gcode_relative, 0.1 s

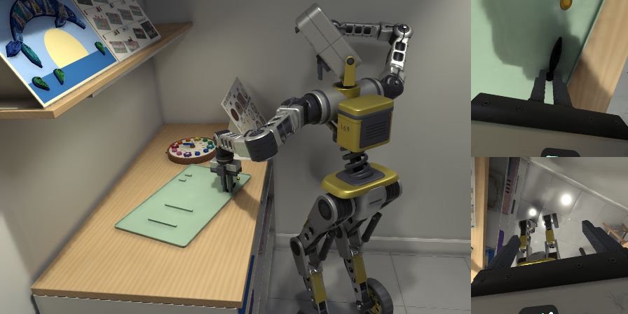R 359 -185 302, 0 0 -100, 0 -100 0, 110. L 149 464 18, 0 0 -100, -80 -60 0, 14. Base. Camera -1124 1004 823, 82 -37 -44, -45 -89 -7

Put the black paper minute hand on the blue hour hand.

T2 G91 G1 X0.2 Y-0.1 Z5.8 A0.0 B0.0 C0.3 S0.0
